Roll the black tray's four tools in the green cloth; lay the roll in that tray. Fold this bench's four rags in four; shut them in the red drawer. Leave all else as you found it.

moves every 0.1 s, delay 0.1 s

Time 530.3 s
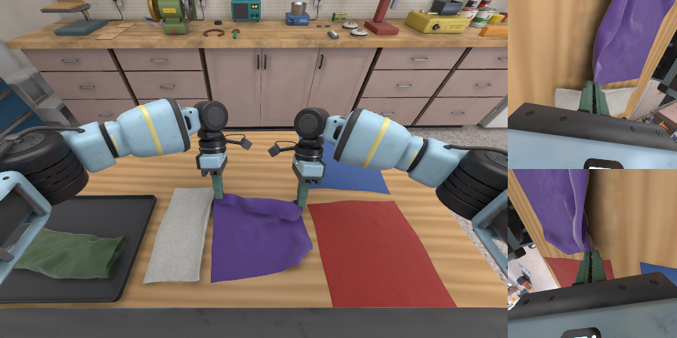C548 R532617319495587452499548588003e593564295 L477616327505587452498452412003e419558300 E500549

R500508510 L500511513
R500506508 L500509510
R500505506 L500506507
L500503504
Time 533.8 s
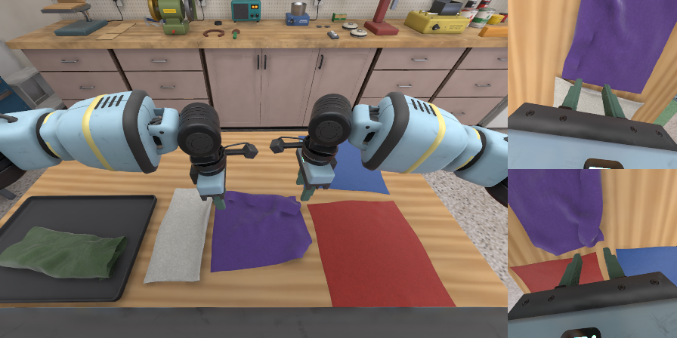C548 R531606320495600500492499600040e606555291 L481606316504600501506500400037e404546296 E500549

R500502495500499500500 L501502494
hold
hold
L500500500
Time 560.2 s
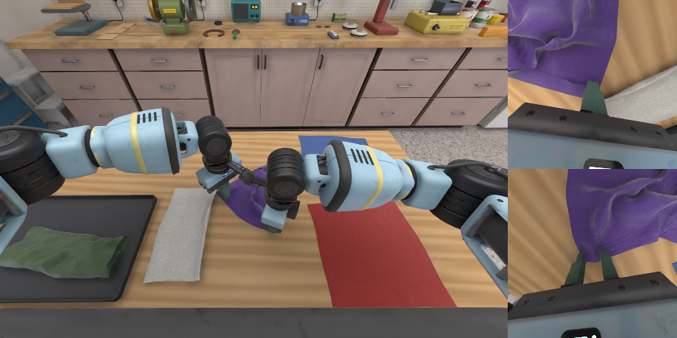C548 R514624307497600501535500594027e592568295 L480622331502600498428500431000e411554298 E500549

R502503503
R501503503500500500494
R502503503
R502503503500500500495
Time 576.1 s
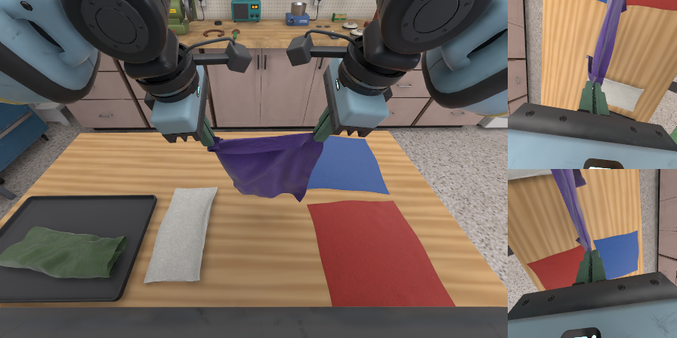C548 R530558319488595530502470595003e607535291 L480559320512595530502530404003e399522291 E500549

hold
hold
hold
hold
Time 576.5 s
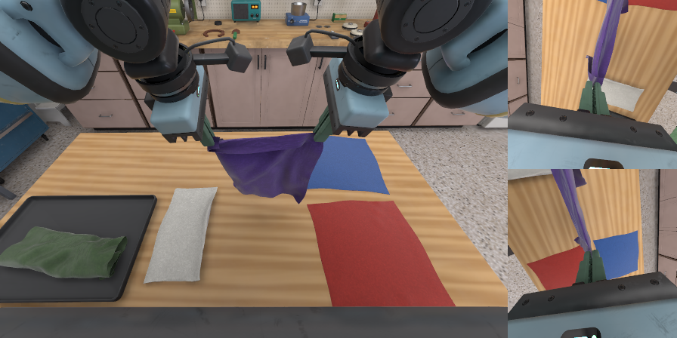C548 R530559319488595530502470595003e607535291 L480559320512595530502530404003e399522291 E500549

hold
hold
hold
hold
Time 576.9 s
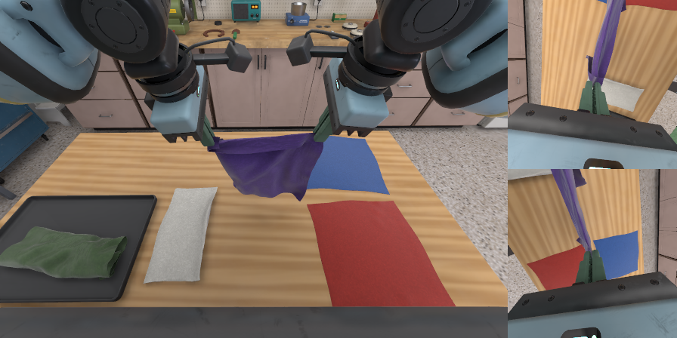C548 R530559319488595530502470595003e607535290 L480559320512595530502530404003e399522291 E500549

hold
hold
hold
R498500491497500500500e503492498 L499500491497500500500
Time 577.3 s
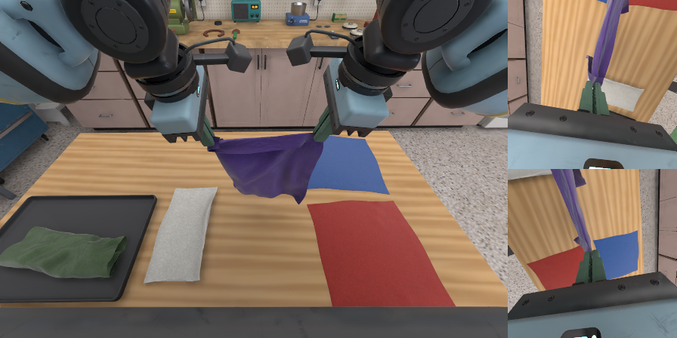C548 R530559319488595530502470595003e607535290 L480559320512595530502530404003e399522291 E500549

R497500481494500500500e503487497 L497500481494501500500
R496500471491500500500e501489498 L496500471491501500500
R495501465489500500500 L495500465489501501500
R495502460487499499500 L495502460487501501500
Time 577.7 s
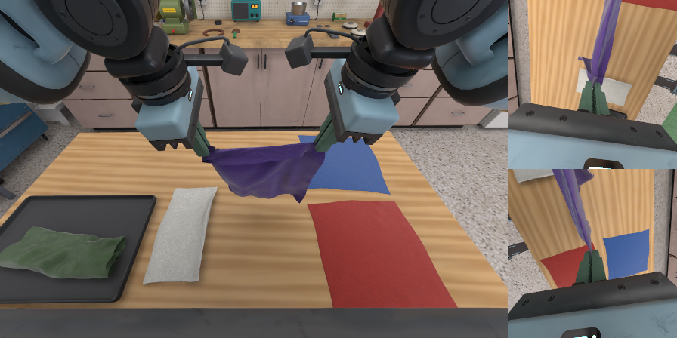C548 R529558308489598518502482598003e608530290 L479558308512598518500518402003e398522290 E500549

R495502459487499499500 L495502459487501501500e494497496
R494502460487499499500 L495501460487500501500
R494502462488499499500 L495501462488500501500
R494504461488499499500 L495503461488501502500
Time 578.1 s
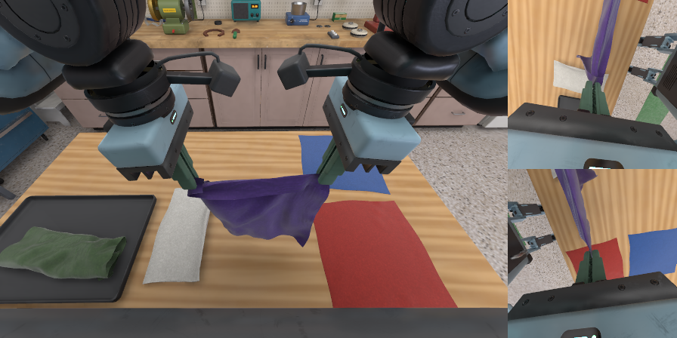C548 R526559290490600499501501600003e605530291 L477559291510599499499500400003e396521289 E500549

R494505460489500498500e493499504 L495506460488501503500
R495507461489500498500e492497503 L495508460489500503500
R495508466490499498500e492500504 L496510465491500503500
R497510475493499498500 L497512475493501502500
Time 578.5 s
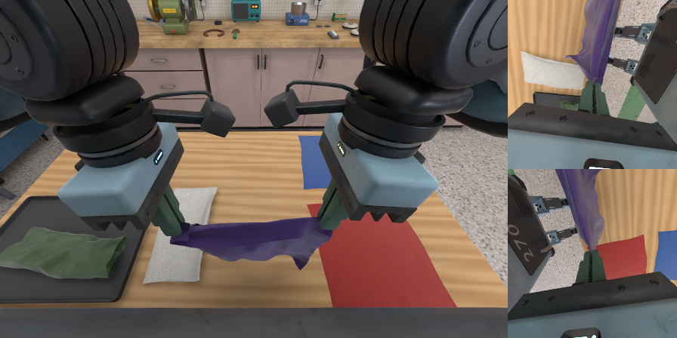C548 R524563273494598483500517598003e602529293 L475563273506598483499483401003e396523289 E500549

R499511488496500499500 L498512488496501501500
R500513500 L499513500498500500500
R500514508499500500500 L501514508499500500500
R501515513 L502514512499500500500
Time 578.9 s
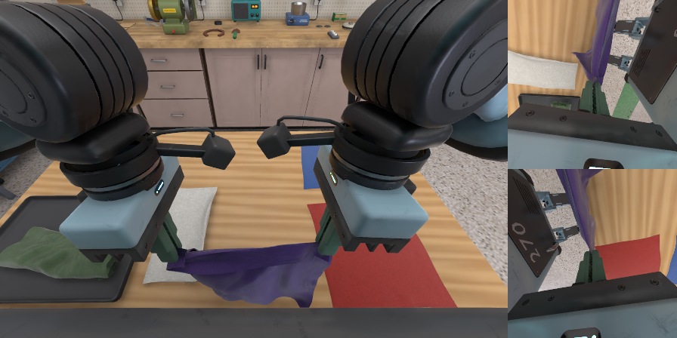C548 R524567272495598480501520598003e601533294 L474568273505598480499480402003e395526290 E500549

R502516515499500500500 L502515514499500500500
R503515517498500500500 L502515517498500500500
R504515518497500500500 L503515518497500500500
R504515519496500500500 L504514519496500500500
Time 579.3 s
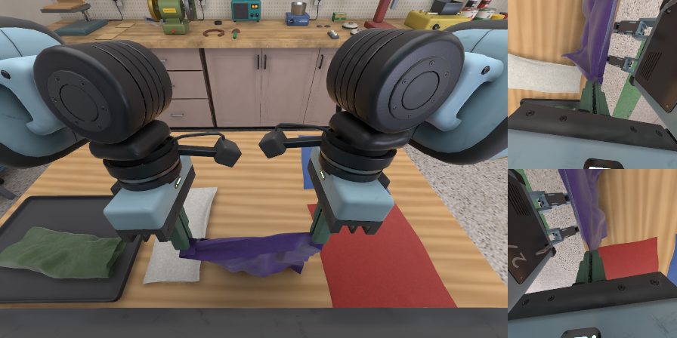C548 R525574279495597477501523597003e603539293 L475575280505597477499477403003e396532291 E500549

R504515519496500500500 L504514519496500500500e505510504
R504515520496500500500 L503515520496500500500e504508503
R504515519496500500500 L503515519497500500500
R503515519497500500500 L503514519497500500500
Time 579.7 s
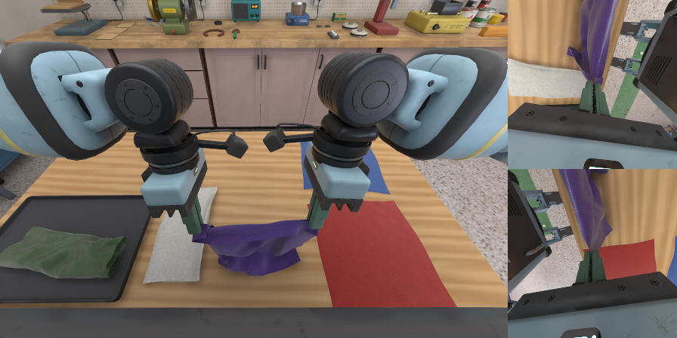C548 R527581289494595470500530595003e605545293 L477582289505595470499471404003e398536293 E500549

R503515519497499500500 L503514519497500500500
R503515519497499500500 L502514519497500500500
R503515519497500500500 L502515518497500500500
R502514518497500500500 L502515518497500500500
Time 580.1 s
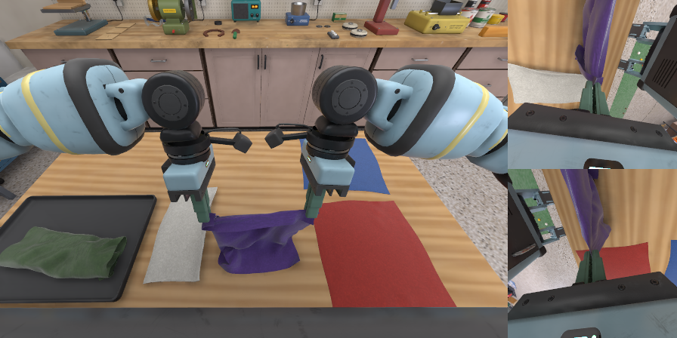C548 R528587296495594466500534594003e604549293 L478587296505594466499466406003e401541295 E500549

R502515518497500500500 L502515519498500500500
R502515519498500500500 L502515519498500500500
R503515519498500500500 L502515518497500500500
R503515518497500500500 L502515518497500500500
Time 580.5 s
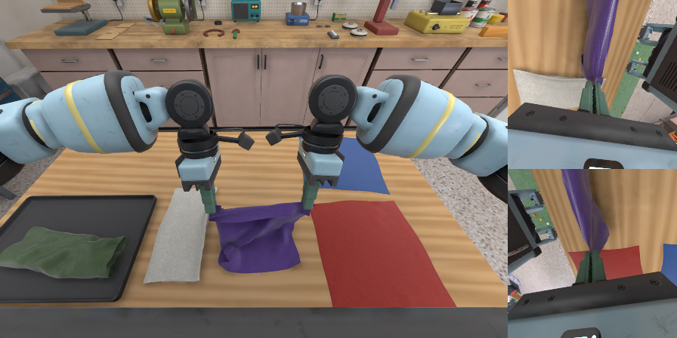C548 R529593304494592462500538593003e602553294 L479594304505592462499462407003e404546296 E500549

R503515518497500499500 L503515518498500500500
R502516518498500499500 L503515518498500500500
R502517518497500500500e492504503 L502516519497500500500e512505505
R503516518497500500500 L502516519497500500500
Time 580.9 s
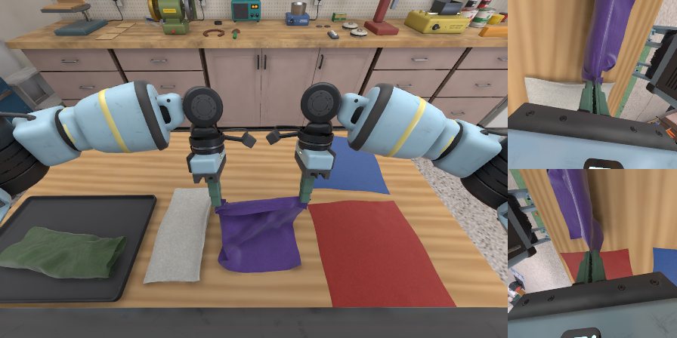C548 R530600312495591458500542591003e598556295 L480600312505591458498458409003e409549298 E500549

R503516519497500500500 L503516519497500500500
R503517518497500500500 L503517518497500500500
R503517518497500500500 L503516518497500500500
R503516517498500500500 L502516517498500500500
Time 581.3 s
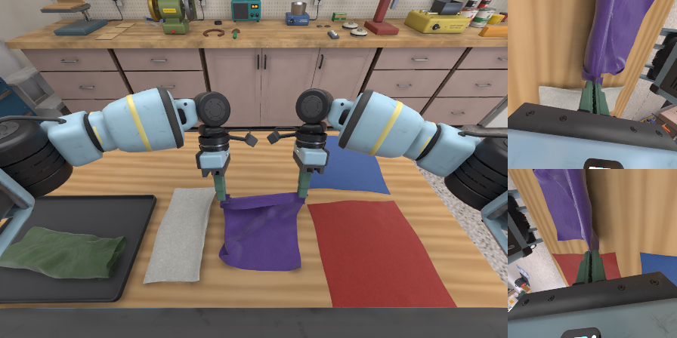C548 R531607320495588454500546589003e593558296 L481607320505588453498453411003e416553300 E500549

R503515516498500500500 L502516517499500500500
R502514515 L502514516499500500500
R501514515 L502513515
R501514515 L501513515
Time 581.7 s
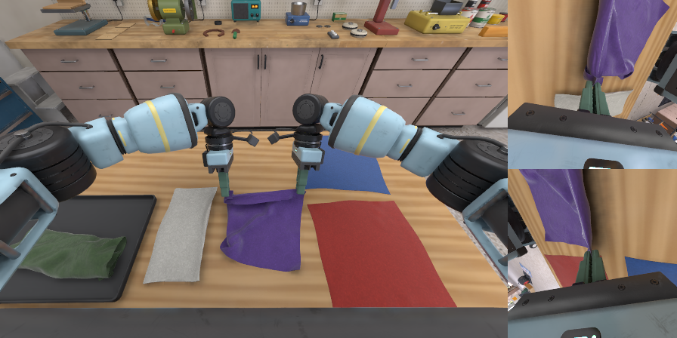C548 R532613327495588452500548588003e588561298 L482613327505587452498452412003e423556301 E500549

R502513515 L501513514
R502512514 L501513514
R501511512 L501511513
R500509510 L501508510
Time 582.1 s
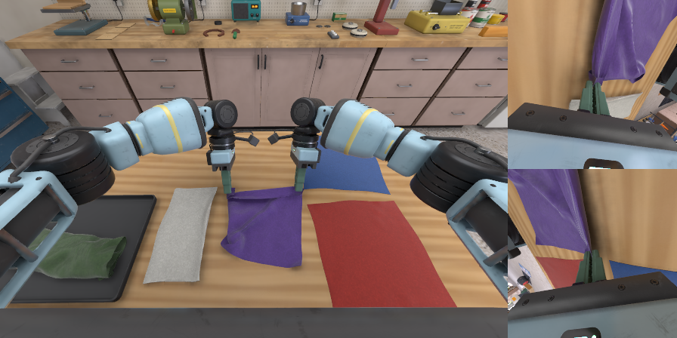C548 R532619333495588452500548588003e582562299 L482619333505587452498452412003e430559302 E500549

R500506507500500500500 L501506506
L500504503
R500501501
R500500500
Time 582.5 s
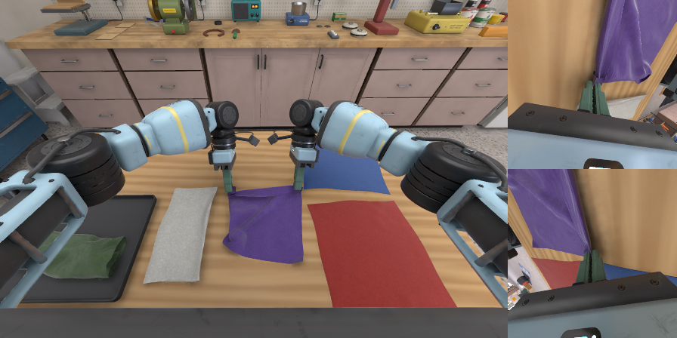C548 R532620335495588452500548588003e580563299 L482620335505588452498452412003e432560302 E500549

hold
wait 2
R500496498502500500500 L500495498502500500500
R500491495504500500500 L501490496504500500500
R500485492506500500500 L500485493505500500500e483487500
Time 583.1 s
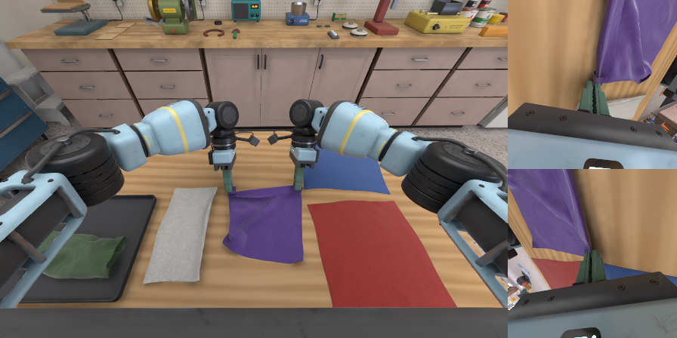C548 R532619334495589454500546589003e583562299 L482619334505588454498454411003e429558301 E500549

R500482490507500500500 L500482490506500500500
R500479490507500500500e523486496 L500479490507500500500
R500478488507500500500 L500478489508500500500
R500477489507500500500 L500477489508500501500
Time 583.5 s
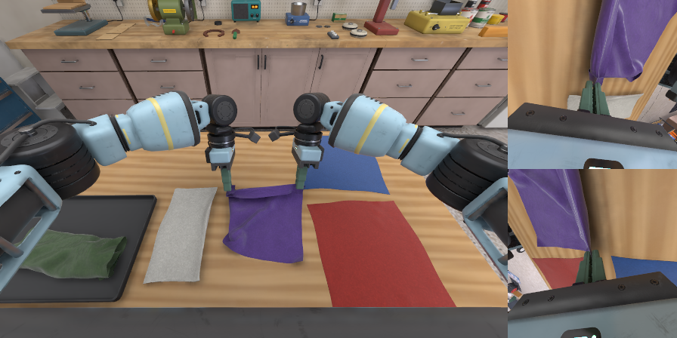C548 R532611330495593463500537593003e593557297 L483611330505593463498463407003e420552301 E500549

R500476490507500500500 L500476489508500501500
R500477489507500501500 L500478489507498501500e486482497
R500477489506500501500 L499477490508496502500
R499475489506501501500 L499475489509493503500
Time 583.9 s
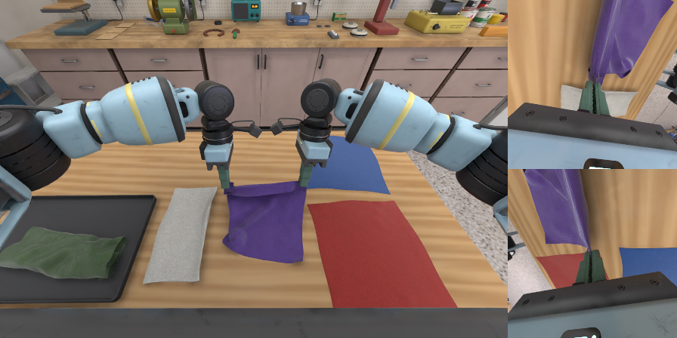C548 R532601325494596473499527596003e599552295 L482601325504597474501474403003e414544300 E500549

R499474489506501500500 L500475488509490503500
R500473489506500500500 L499474488509486504500
R500474489506500501500 L499474489509484504500
R500475490505500501500 L499474490509483503500
